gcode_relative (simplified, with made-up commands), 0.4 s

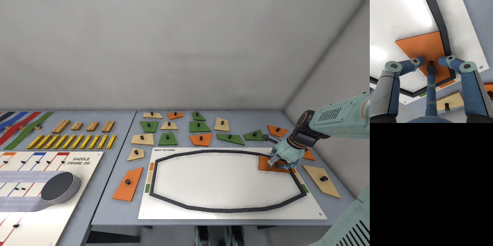R 329 -202 31, -2 -1 -100, 38 -92 0, 31, tips 0 -23 147, 20 12 147, -20 12 147. Base. Head 0 46. Camera 68 210 562, 70 0 -72, 0 -100 0

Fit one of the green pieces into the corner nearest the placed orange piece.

G91 G1 X7.5 Y0.4 Z29.0 A0.0 B-0.1 C-2.5 S31.0
